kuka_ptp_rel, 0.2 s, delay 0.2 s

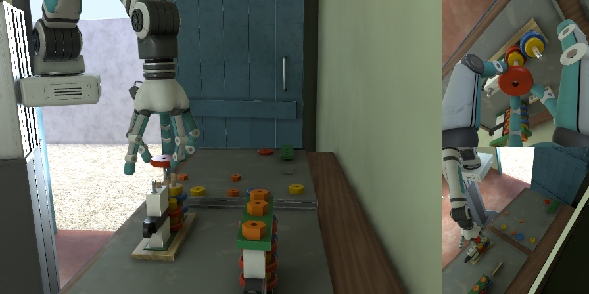R joints 67 44 85 0 51 -39, 295 -567 171, 0 0 -100, 88 -48 0, 52, tips 0 -34 146, 89 -29 145, 20 28 146, -20 27 146, -89 -29 145. Torso joints 771. Base. Camera 213 -1340 358, 24 95 -22, 97 -25 -3

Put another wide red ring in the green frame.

PTP_REL {A1 -0.07, A2 0.37, A3 0.05, A4 0.00, A5 -0.41, A6 0.07}
GRIP(36.7)
